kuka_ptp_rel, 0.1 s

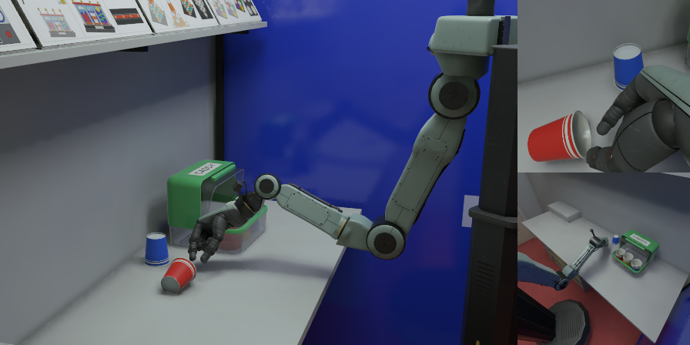R joints -33 14 100 20 -71 42, 533 435 67, -24 66 -71, 97 18 -17, 9, tips 20 36 149, 21 76 150, 8 52 90, -13 48 80. Torso joints 652. Base. Camera -826 1387 742, 74 -63 -26, -65 -76 1

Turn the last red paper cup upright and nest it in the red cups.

PTP_REL {A1 -0.02, A2 -0.29, A3 -0.40, A4 0.68, A5 0.94, A6 0.51}
GRIP(9.1)
